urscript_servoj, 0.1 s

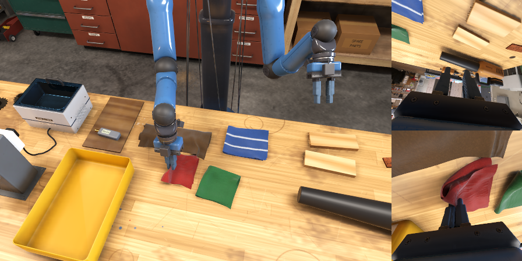R joints -13 32 77 0 -92 20, 660 -80 912, 27 6 -96, 10 99 9, 6. L joints 39 12 141 21 -111 -13, 461 423 1115, 70 12 -71, -17 98 0, 30. Torso joints 687. Camera 1181 131 1799, -61 -13 -78, -16 99 -4
servoj([-0.2294, 0.5507, 1.3424, 0.0019, -1.6135, 0.3412]) # right
rq_move(238) # right
servoj([0.6754, 0.2155, 2.4632, 0.3747, -1.9330, -0.2282]) # left
rq_move(173) # left
set_torso([0.687])

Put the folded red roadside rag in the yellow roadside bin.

servoj([-0.2458, 0.5801, 1.3484, -0.0191, -1.6581, 0.3511]) # right
